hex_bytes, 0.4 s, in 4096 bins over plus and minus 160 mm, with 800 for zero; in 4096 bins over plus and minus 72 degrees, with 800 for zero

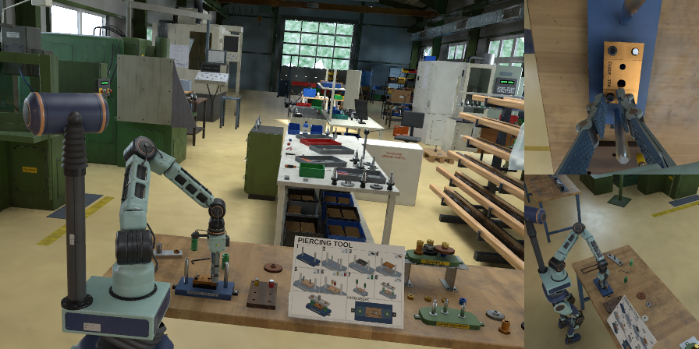R -123 829 1694, 2 100 2, -23 -2 97, 19. Base. Camera 906, 2 23 97, 100 -8 0

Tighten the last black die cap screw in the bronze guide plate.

80F8177CB7FA80C68FDC7800800800
